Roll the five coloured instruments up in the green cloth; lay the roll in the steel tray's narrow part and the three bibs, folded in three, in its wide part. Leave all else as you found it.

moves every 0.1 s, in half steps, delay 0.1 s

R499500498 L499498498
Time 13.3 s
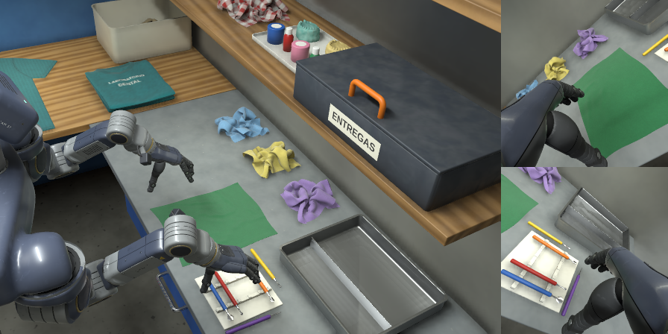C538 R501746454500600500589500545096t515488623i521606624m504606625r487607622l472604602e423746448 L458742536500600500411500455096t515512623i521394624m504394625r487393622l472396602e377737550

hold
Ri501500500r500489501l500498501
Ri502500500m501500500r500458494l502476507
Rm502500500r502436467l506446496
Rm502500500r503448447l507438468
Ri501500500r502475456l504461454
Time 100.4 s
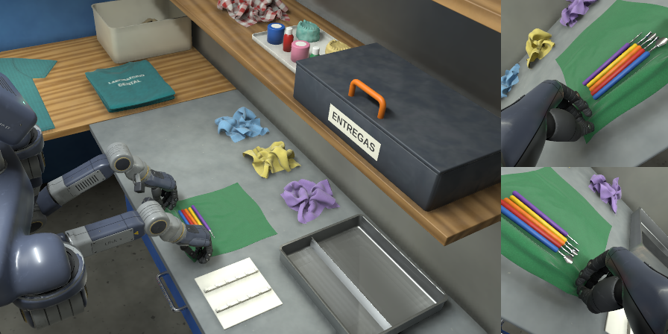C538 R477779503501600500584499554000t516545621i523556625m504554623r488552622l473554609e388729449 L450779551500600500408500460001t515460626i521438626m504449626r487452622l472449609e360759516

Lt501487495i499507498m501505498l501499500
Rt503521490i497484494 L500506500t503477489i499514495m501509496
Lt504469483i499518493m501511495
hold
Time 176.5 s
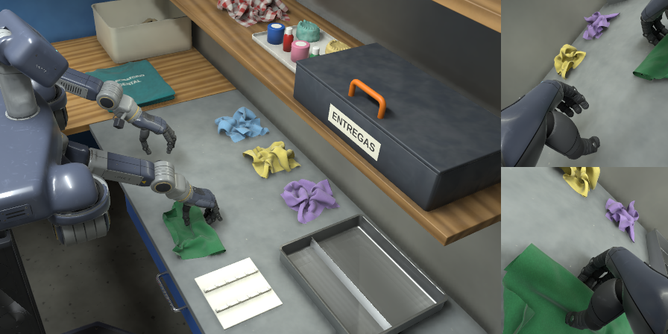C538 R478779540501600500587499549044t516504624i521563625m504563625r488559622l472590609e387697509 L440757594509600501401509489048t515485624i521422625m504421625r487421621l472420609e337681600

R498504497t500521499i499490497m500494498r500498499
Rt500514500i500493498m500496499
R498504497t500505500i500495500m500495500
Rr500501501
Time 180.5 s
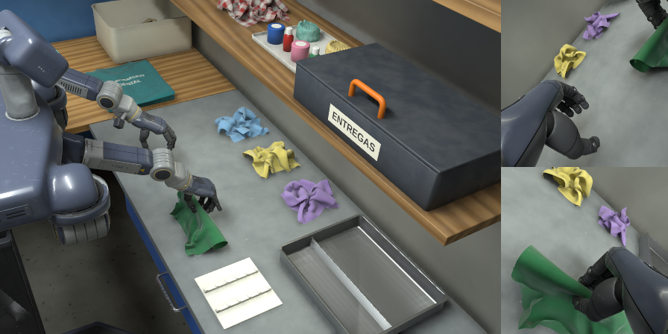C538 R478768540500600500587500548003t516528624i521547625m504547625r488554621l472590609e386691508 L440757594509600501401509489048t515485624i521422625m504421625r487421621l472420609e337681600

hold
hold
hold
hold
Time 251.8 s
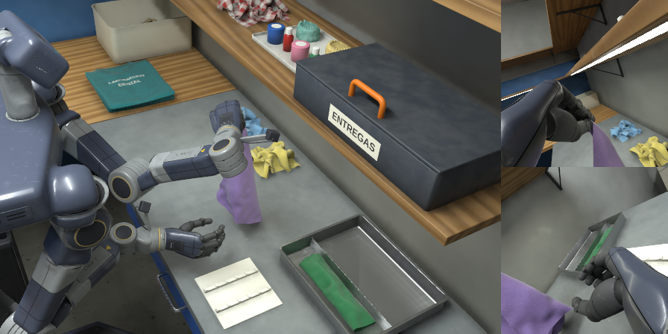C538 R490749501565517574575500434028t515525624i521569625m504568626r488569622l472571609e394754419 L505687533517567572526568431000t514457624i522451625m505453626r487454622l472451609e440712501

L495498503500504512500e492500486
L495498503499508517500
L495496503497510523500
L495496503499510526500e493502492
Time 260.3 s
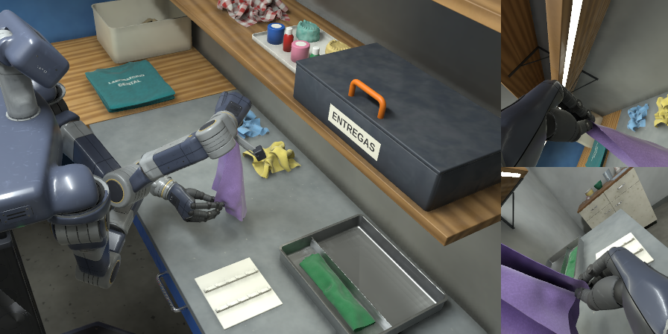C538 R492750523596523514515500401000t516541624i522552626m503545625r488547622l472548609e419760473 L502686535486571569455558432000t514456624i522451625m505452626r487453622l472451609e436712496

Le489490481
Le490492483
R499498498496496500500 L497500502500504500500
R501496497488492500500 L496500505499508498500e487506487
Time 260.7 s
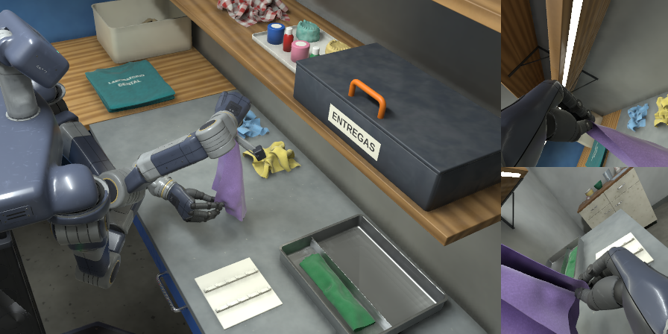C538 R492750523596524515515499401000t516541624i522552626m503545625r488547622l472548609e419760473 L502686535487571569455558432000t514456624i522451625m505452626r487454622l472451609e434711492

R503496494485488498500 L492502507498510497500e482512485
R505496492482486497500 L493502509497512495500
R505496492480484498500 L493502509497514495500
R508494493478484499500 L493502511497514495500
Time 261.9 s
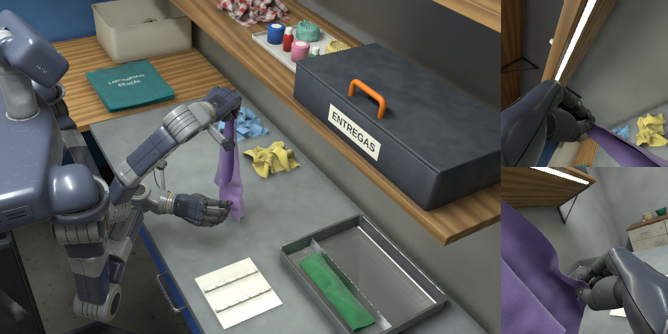C538 R498746519588533535547455424000t515542624i522552626m503546625r488547622l472548609e423765450 L500689543516575564442560444000t513457624i522452625m505451627r487454622l472451609e425724489

R511488491479484496500 L491504517496514493500
R513486490479484496500 L491504519497514495500
R513486490480484498500 L492504521497514495500e489512497
R513484490480484498500 L492506521499514494500e489510497
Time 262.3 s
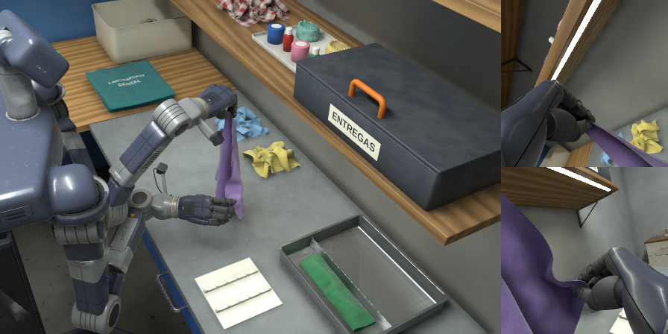C538 R501744517584537540555443438000t515542624i522552626m502546625r488547622l472548609e424766442 L499690547526576559439561449000t513456624i522452625m505451627r487454622l472451609e422727489

R513482490480484498500 L490506522499514494500
R515482491478484499500 L490504522497514495500
R515482491478484499500 L490506522497514495500
R514480492480484498500 L493506523496514493500e502516515
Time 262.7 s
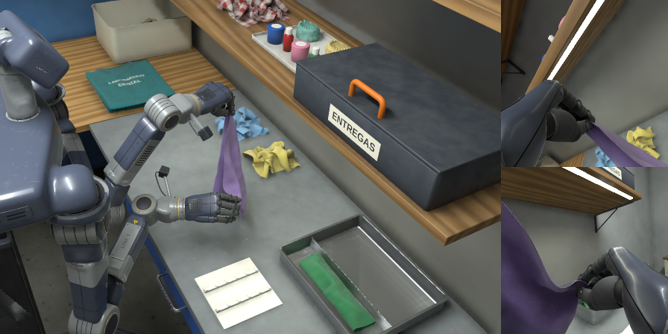C538 R505740515579544543561434456000t515542624i522552626m502546625r488547622l472548609e424765435 L498691552536576555437563454000t513456624i522452625m505451627r487453622l472451609e420730489

R514478492480486498500 L493506523497514495500e503516517
R515478494480486498500 L490506522497514495500
R515476494479484496500 L490506522497514495500
R515474494479484496500 L492508521497514495500
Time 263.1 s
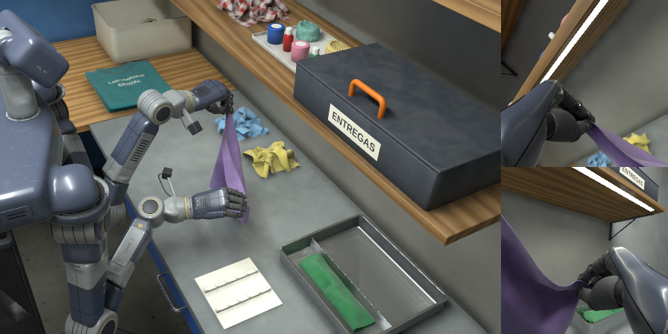C538 R508736514575549545564429472000t515543624i522552626m502546625r488547622l472548609e424765433 L497693556543576549435564459000t513456624i522452625m505451627r487454622l472451609e421732492

R517472493478484499500 L492508521496514493500
R517468493478484499500 L491508524496512493500
R517466493480484498500 L493508523497514495500
R516464495480484498500 L492508521497514495500
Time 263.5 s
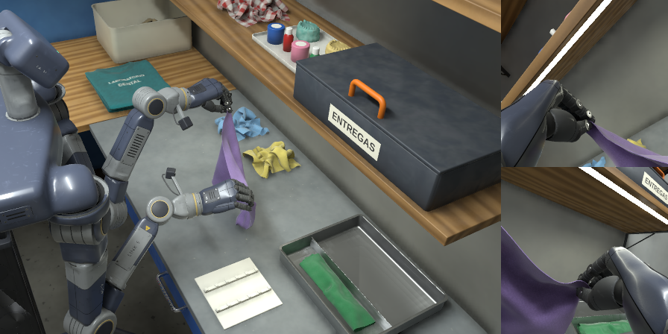C538 R513729512569556546566425494000t514543624i522552626m502547626r488547622l472548609e422765437 L496695561552575541433566465000t513456624i522452625m505450627r487454622l472451609e422735496

R517460497477484497500 L492508521497514495500
R518458499477484497500 L492510521497514495500
R519454500478484499500 L493510523497514495500e509506515
R518448503478484499500e527486612 L494510522496514493500
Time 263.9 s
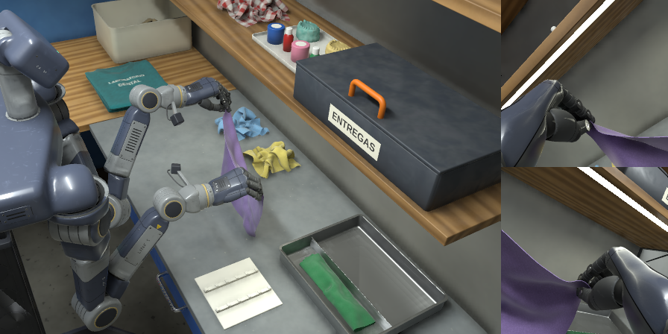C538 R517720511564563544564425514000t514543624i522552626m502547626r488547622l472548609e424765453 L495697566559573534433568471000t513456624i522453625m505450627r487454622l472451609e424736500

R519442505479484496500 L495512519496514493500
R518436508479484496500 L493512520497514495500
R517440506482486497500 L494510517498512497500
R515448505485488498500 L495508512498508497500
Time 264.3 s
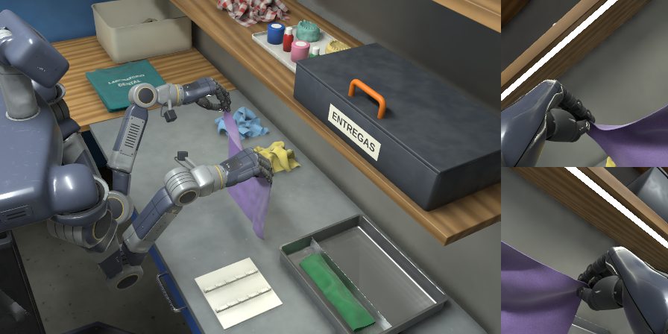C538 R521709512561568542561427531000t514543623i522552626m502547626r488547622l472548609e433760472 L495700569565572526433570476000t513456624i522453625m505450627r487453622l472451609e425738504

R511460503490492499500 L497506506498506497500
R505472501493494500500 L496504505499506498500
R502486499
hold
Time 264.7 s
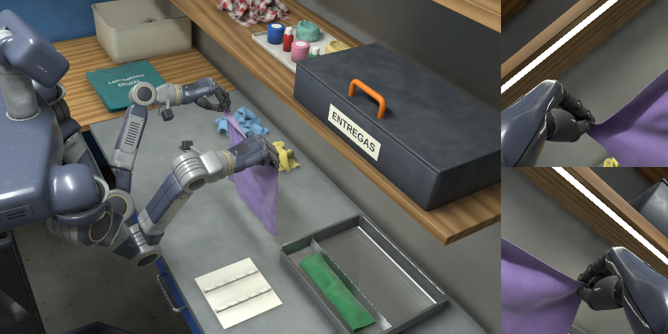C538 R524701513558570540558429540000t514543623i522552626m502547626r488547622l472548609e444752484 L495701571567571522433571478000t512456624i522453625m505450627r487454622l472451609e426740507

hold
hold
hold
R498498501
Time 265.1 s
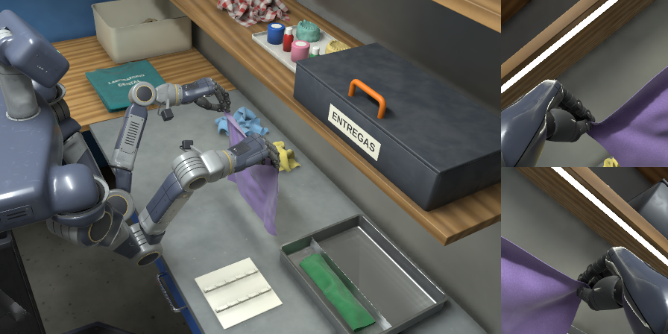C538 R524701513558570540558429540000t514543623i522552626m502547626r488547622l472548609e444751484 L495701571567571522433571478000t512456624i522453625m505450627r487454622l472451609e426740507

L499498498
R497498499
hold
hold
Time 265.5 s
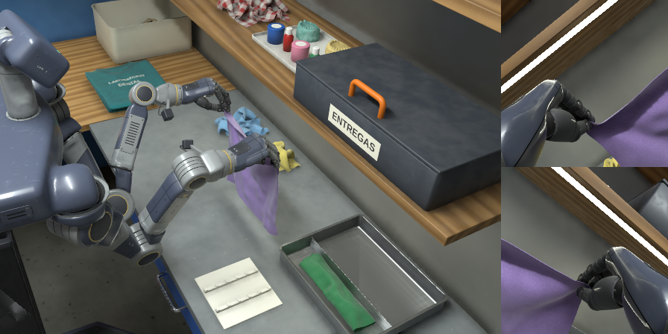C538 R524701513558570540558429540000t514543623i522552626m502547626r488547622l472548609e444751484 L495701571567571522433571478000t512456624i522453625m505450627r487454622l472451609e426740507

hold
hold
hold
hold
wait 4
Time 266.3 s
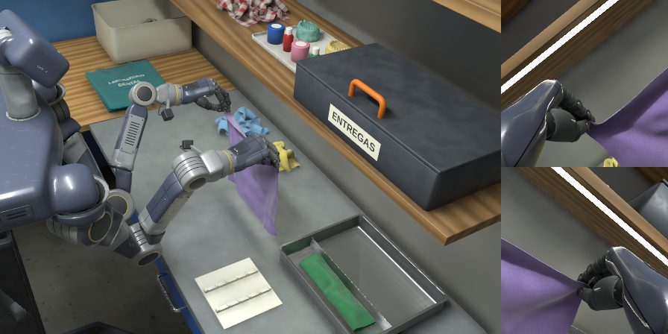C538 R524701513558570540558429540000t514543623i522552626m502547626r488547622l472548609e444751484 L495701571567571522433571478000t512456624i522453625m505450627r487454622l472451609e426740507

hold
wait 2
B500495500
B500485500
B501474500
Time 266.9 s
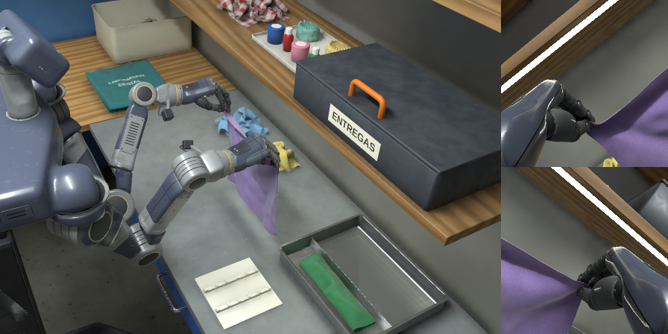C538 R524701512559570540558429540000t514543623i522552626m502547626r488547622l472548609e446751482 L495701570567571522433571478000t512456624i522453625m505450627r487453622l472451609e427740505

R503500489500500500500 L503498489 B501465500
B501456500
B502449500
B502443499
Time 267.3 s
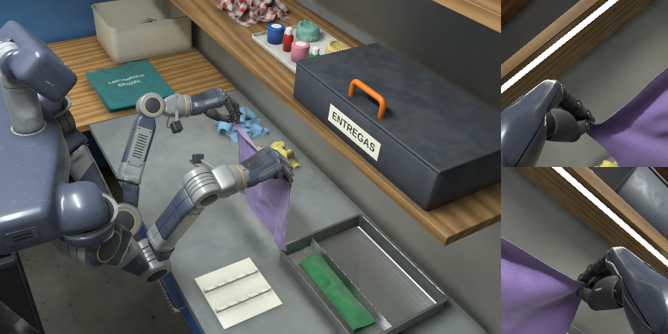C538 R532701497559571540558429540000t514543623i522552626m502547626r488547622l472548609e452751471 L503701555567571522433571478000t512456624i522453625m505450627r487453622l472451609e433740493

B502440499
B502437500
B502436500
B501437500
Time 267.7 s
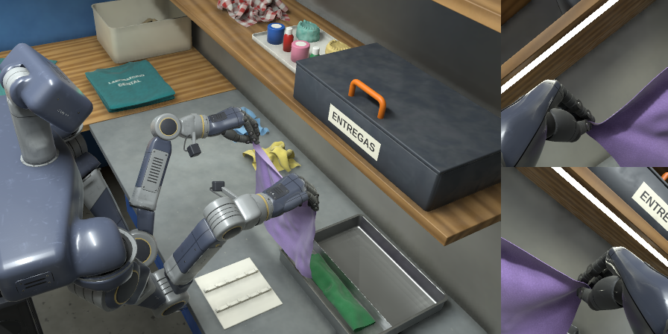C538 R546701472559571540558429540000t514543623i522552626m502547626r488547622l472548609e465751447 L517701530567571522433571478000t512456624i522453625m505450627r487454622l472451609e446740470

B501440500
B502445500
B502451499
B501458499
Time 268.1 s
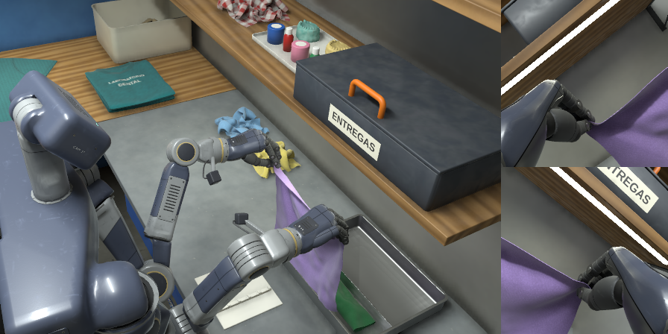C538 R559701446559570540558429540000t514543623i522552626m502547626r488547622l472548609e480751419 L531701504567571522433571478000t512456624i522453625m505450627r487453622l472451609e462740441

B501466500
B501475500
B500485500
L496500505499500498500
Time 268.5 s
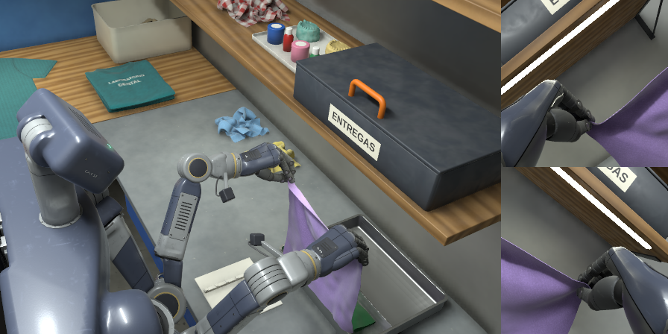C538 R565701436559571540558429540000t514543623i522552626m502547626r488547622l472548609e485751409 L536701494567571522433571478000t512456624i522453625m505450627r487454622l472451609e467740432

hold
hold
hold
hold
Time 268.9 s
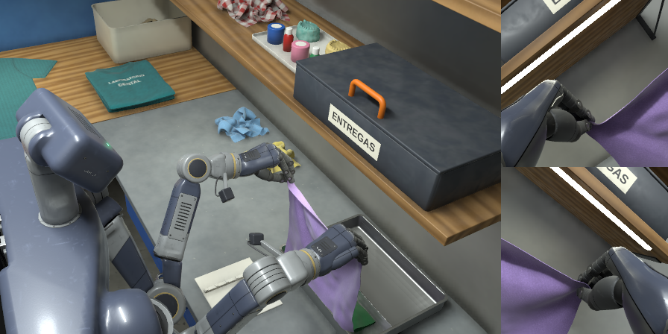C538 R564701437559570540558429540000t514543623i522552626m502547626r488547622l472548609e485751408 L535701495567570522433571478000t512456624i522453625m505450627r487454622l472451609e467740431

hold
hold
hold
hold
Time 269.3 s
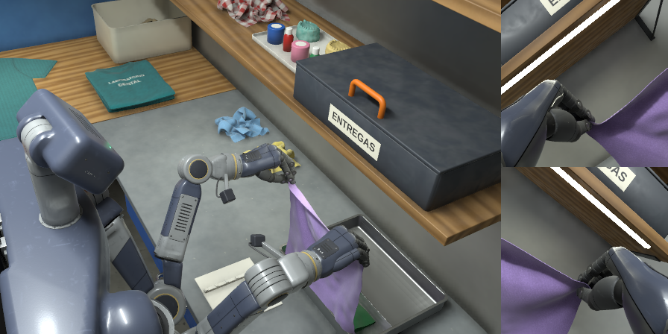C538 R565701436559571540558429540000t514543623i522552626m502547626r488547622l472548609e485751408 L536701494567571522433571478000t512456624i522453625m505450627r487454622l472451609e467740431

hold
hold
hold
hold
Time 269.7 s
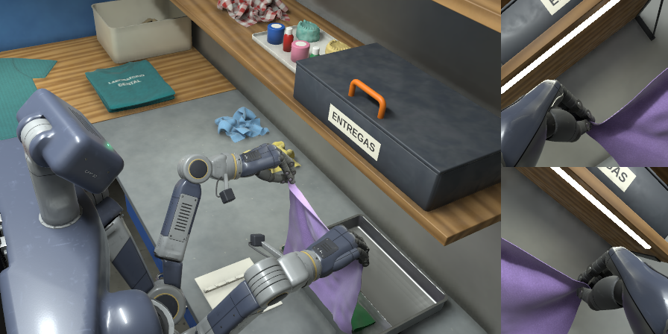C538 R565701436559571540558429540000t514543623i522552626m502547626r488547622l472548609e485751408 L536701494567571522433571478000t512456624i522453625m505450627r487453622l472451609e467740431

hold
hold
hold
hold
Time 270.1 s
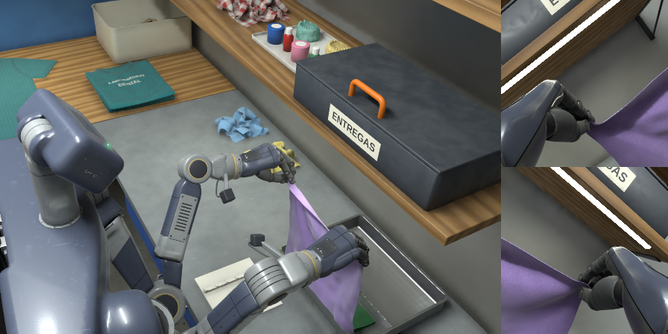C538 R565701436559571540558429540000t514543623i522552626m502547626r488547622l472548609e485751408 L536701494567571522433571478000t512456624i522453625m505450627r487454622l472451609e467740431

hold
hold
hold
R511498507 L509498507
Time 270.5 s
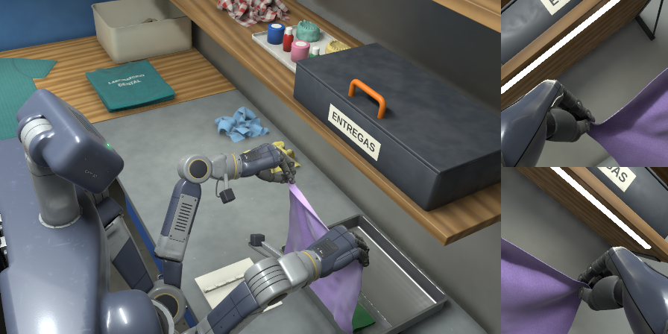C538 R565701436559571540558429540000t514543623i522552626m502547626r488547622l472548609e485751408 L536701494567571522433571478000t512456624i522453625m505450627r487454622l472451609e467740431

R526498517500498500500 L521498516500498500500
R540498525500496500500 L532498523500496500500
R548496530500496500500 L541498529500496500500
R552496532500496500500 L544498532500496500500
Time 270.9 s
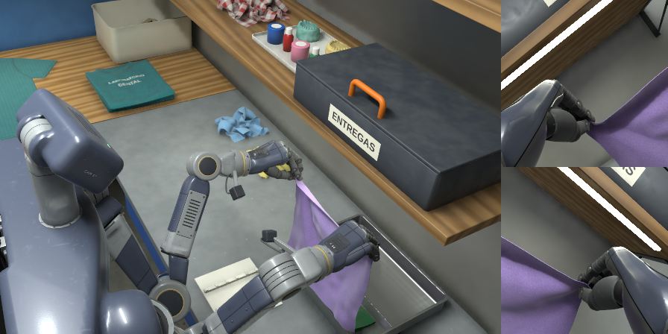C538 R572701441558571541558429541000t514543623i522552626m502547626r488547622l472548609e488749410 L542701498567571523433571477000t513456624i522453625m505450627r487454622l472451609e469738432

R552498532502496499500 L544496532502496499500e524480514
R552496532502496499500 L543496530502496499500
R552496532 L545498529
R552498532499498498500 L546498531499498498500
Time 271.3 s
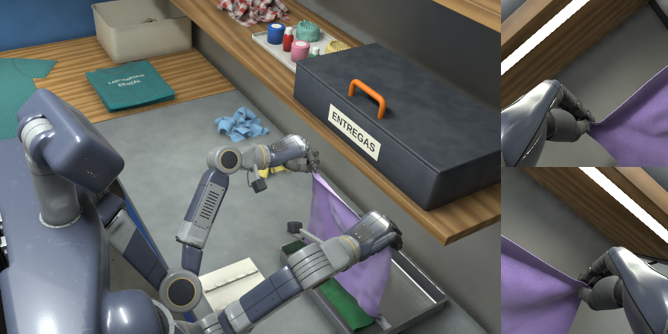C538 R586701449556571543557430543000t514543623i522552626m502547626r488547622l472548609e496743413 L554701506566571525434571475000t513456624i522453625m505450627r487454622l472451609e476733437

R552498532e524474514 L547498533499496498500
R552498532502498499500e524472514 L549498531
R552498529e527472510 L548498530
R552500529 L548500530
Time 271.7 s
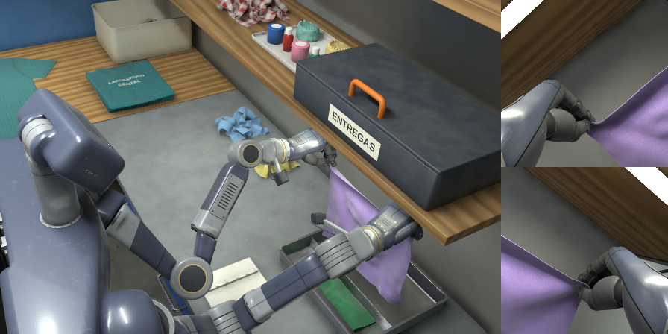C538 R597701456556571544556429544000t514543623i522552626m502547626r488547622l472548609e500738415 L564701513566571526434571473000t513456624i522453625m505450627r487454622l472451609e480730441

R552502529 L549502531
R552504529 L552506532e520476530
R551508530 L551508530e520474530
R551512530 L551512530
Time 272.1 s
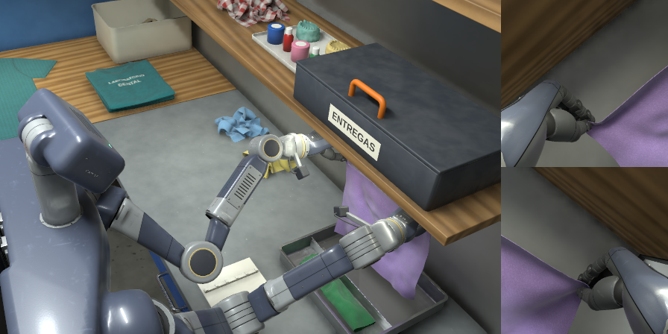C538 R609702463556571544556429544000t514543623i522552626m502547626r488547622l472548609e507732416 L576702520566571526434571473000t513456624i522453625m505450627r487453622l472451609e485725448

R550514529 L549516531
R546522526 L547524528
R541532522 L539530523
R529534518 L529534518
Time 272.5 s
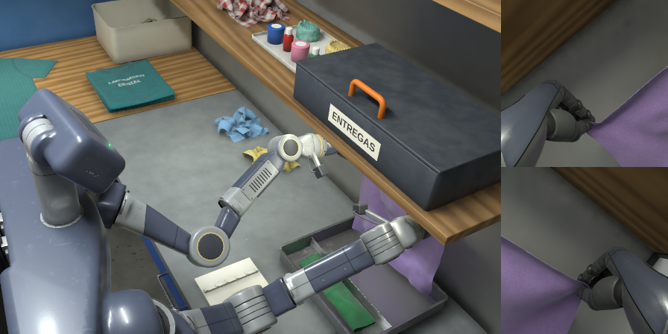C538 R621708470555571544556429544000t514543623i522552626m502547626r488547622l472548609e514725415 L589708527566571526434571473000t513456624i522453625m505450627r487454622l472451609e488721457

R518528510 L518530510
R508520505 L508522505
R503512501 L502512503
R500506500
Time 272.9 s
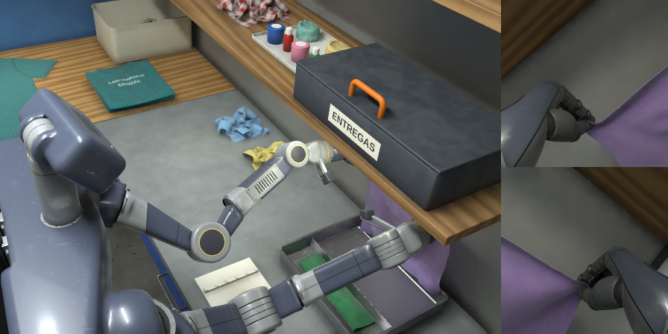C538 R625713472556571544556429543000t514543623i522552626m502547626r488547622l472548609e515725414 L592713529566571526435571474000t513456624i522453625m505450627r487454622l472451609e488722460

L497500499
hold
hold
hold
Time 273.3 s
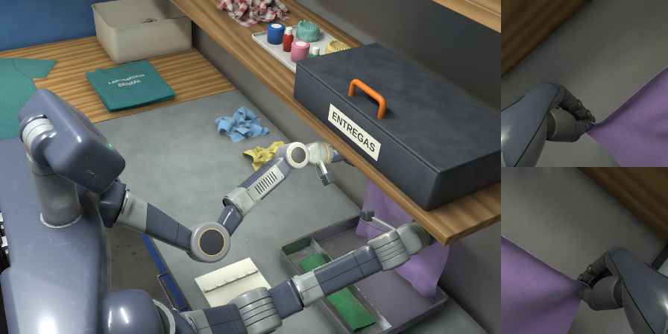C538 R625713472556571544556429543000t514543623i522552626m502547626r488547622l472548609e515725414 L592713529566571526435571474000t513456624i522453625m505450627r487454622l472451609e488722460

hold
R496496498
L497496499
hold
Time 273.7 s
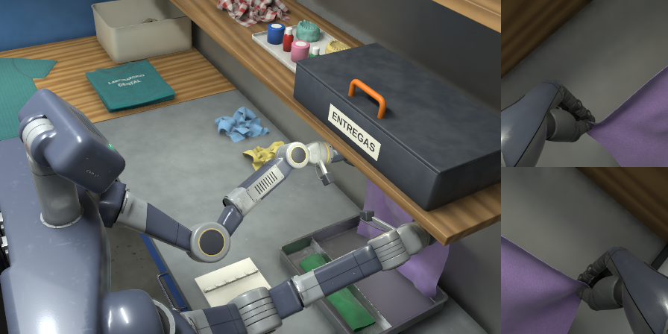C538 R625713472556571544556429543000t514543623i522552626m502547626r488547622l472548609e515725414 L592713529566571526435571474000t513456624i522453625m505450627r487454622l472451609e488722460

hold
hold
hold
hold
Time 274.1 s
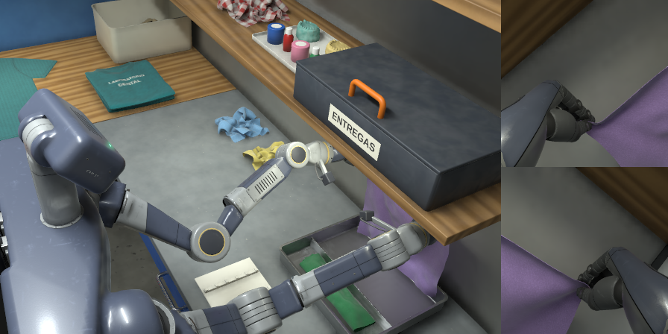C538 R625713472556571544556429543000t514543623i522552626m502547626r488547622l472548609e515725414 L592713529566571526435571473000t513456624i522453625m505450627r487454622l472451609e488722460

hold
hold
hold
hold
hold
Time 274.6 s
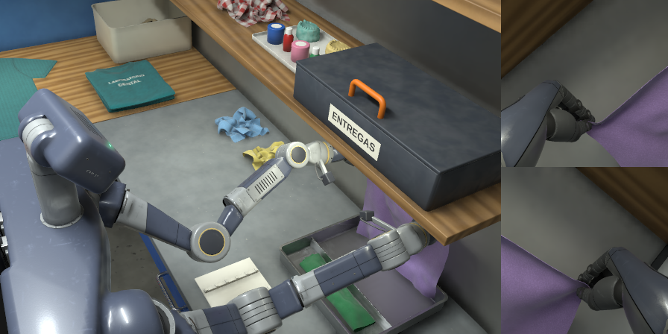C538 R625713472556571544556429543000t514543623i522552626m502547626r488547622l472548609e515725414 L592713529566571526435571474000t513456624i522453625m505450627r487454622l472451609e488722460

hold
hold
R492502495 L494504497
R488508491 L487508494
R482514490 L481512491
